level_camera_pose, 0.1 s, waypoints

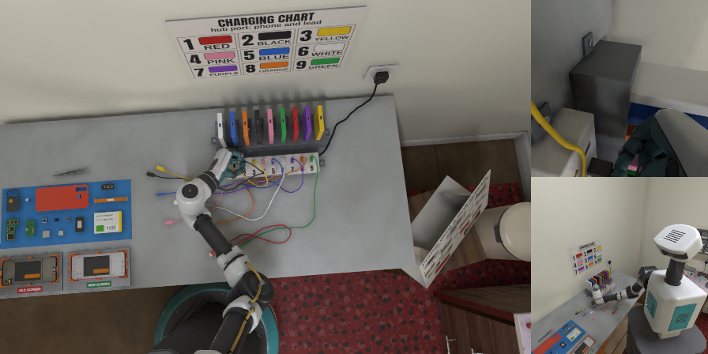R -70 1208 254, 83 54 11, -8 -7 99, 0, tips 18 40 106, 20 50 107, 6 44 64, -10 42 57, -22 41 51. Base. Camera 2091, -1 99 17, 100 1 0
R482802314583554511492493599000t500500500i500500500m500500500r500500500l500500500 B500500500

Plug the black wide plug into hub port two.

R482802313583554511492493599008t499490501i498514501m500499508r501498509l500498508
